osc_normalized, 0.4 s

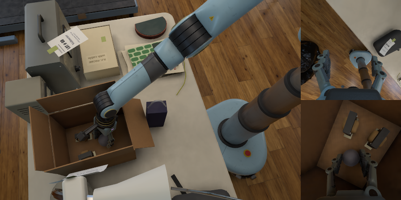R 534 -523 32, 30 -1 -95, -21 -98 -6, 50. L 614 241 318, 0 0 -100, 0 -100 0, 104. Camera 630 -284 891, -36 -19 -91, -53 85 3

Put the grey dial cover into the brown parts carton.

[-0.002, 0.004, -0.027, 0.000, 0.000, 0.000, 0.19, 0.000, 0.000, 0.000, 0.000, 0.000, 0.000, -1.00]
